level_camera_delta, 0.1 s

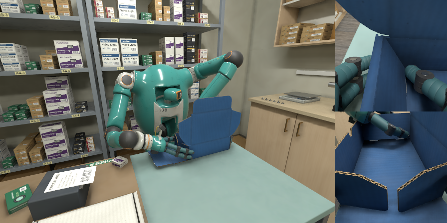R 50 357 621, 89 33 32, 34 -1 -94, 126, tips 0 -77 145, 12 76 146, -12 75 146. L 248 365 658, 35 51 -78, -91 0 -41, 32, tips 0 26 145, 12 -24 146, -12 -24 146. Base. Camera 392, -1 30 95, 100 3 0

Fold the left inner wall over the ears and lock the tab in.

R501500499499500500493t500505502i500494502m500496501 L506508503493502498492t500496500i500504500m500505500 B500500500
